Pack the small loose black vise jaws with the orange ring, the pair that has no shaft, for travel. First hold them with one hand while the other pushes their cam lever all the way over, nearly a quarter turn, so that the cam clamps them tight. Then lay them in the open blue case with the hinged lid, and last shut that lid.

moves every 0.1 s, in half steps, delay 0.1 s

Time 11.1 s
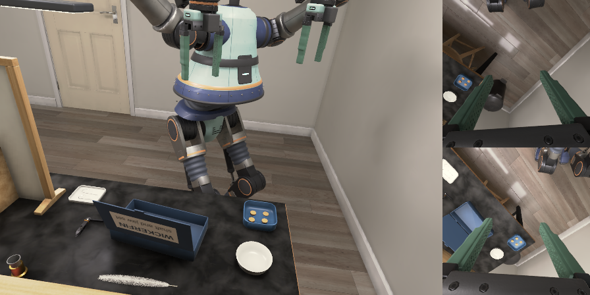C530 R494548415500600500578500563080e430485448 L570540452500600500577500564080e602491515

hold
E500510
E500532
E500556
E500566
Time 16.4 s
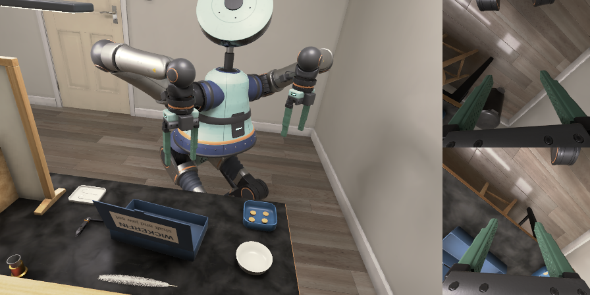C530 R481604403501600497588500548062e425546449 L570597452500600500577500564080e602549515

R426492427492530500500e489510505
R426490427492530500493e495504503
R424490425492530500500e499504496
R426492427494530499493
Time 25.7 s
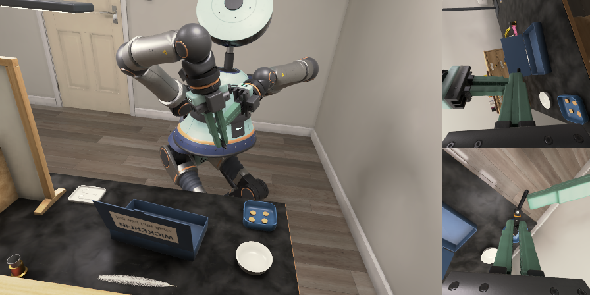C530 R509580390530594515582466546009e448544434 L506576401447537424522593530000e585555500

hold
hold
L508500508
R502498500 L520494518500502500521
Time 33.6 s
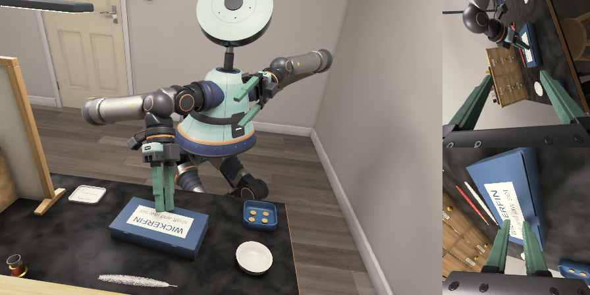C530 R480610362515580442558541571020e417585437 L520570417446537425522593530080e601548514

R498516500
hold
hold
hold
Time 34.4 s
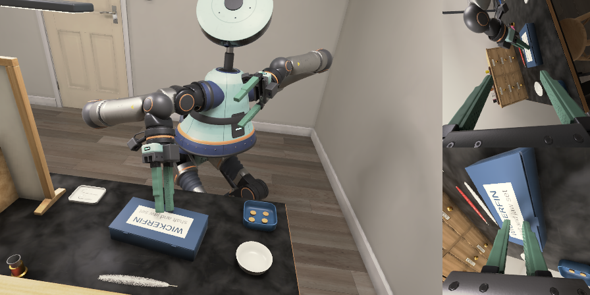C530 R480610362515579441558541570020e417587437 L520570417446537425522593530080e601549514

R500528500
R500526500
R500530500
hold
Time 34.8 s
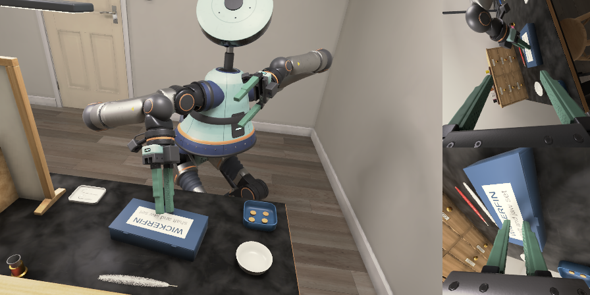C530 R480611362515579441558541570019e417589437 L520570417446537425522593530080e601548514

hold
R497496507
R496482517505500503525
R495452532 L500500500
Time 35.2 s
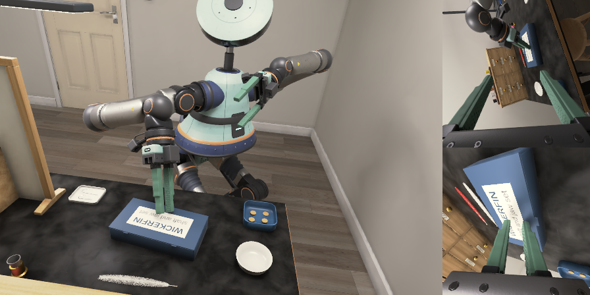C530 R480611362515580442558540571020e417589437 L520570417446537425522593530080e601549514

R496422544500500500540
R495410548500500500536
R495414548500500500537
R496432538
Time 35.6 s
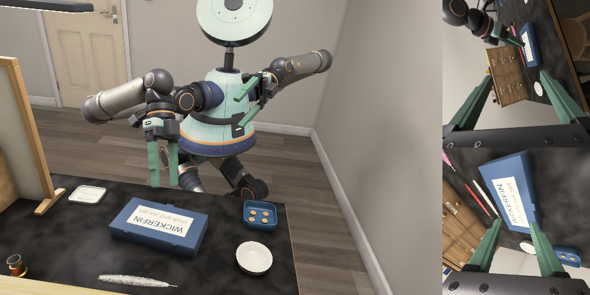C530 R479596371515580442558540571052e417582438 L520570417446537425522593530080e601549514

R499458525
R500480510
hold
hold
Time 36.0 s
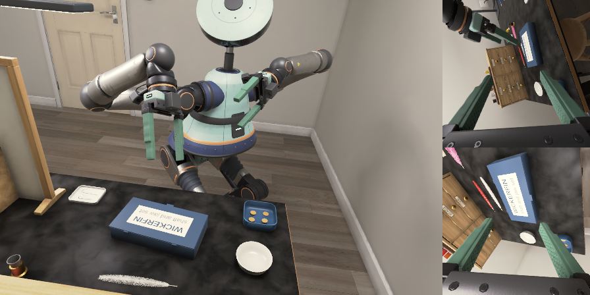C530 R479585377515580442558540571080e416574441 L520570417446537425522593530080e601549514

hold
hold
hold
hold
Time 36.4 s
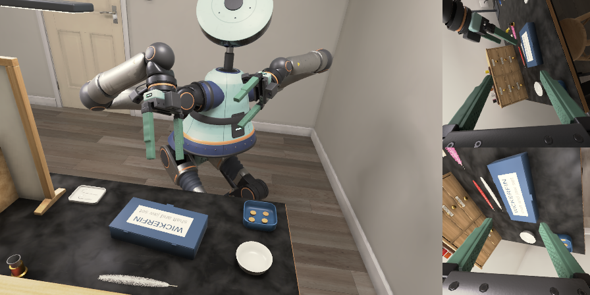C530 R479585377515580442558540571080e416574441 L520570417446537425522593530080e601548514

hold
hold
hold
hold
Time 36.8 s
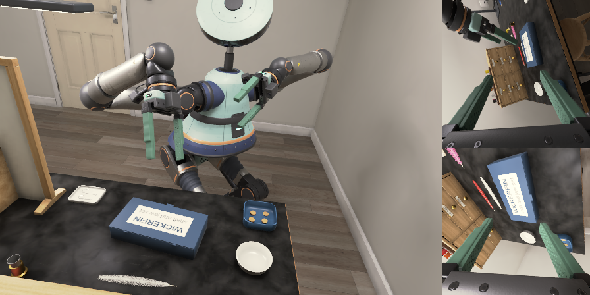C530 R479585377515580442558540571080e416574441 L520570417446537425522593530080e601548514

done
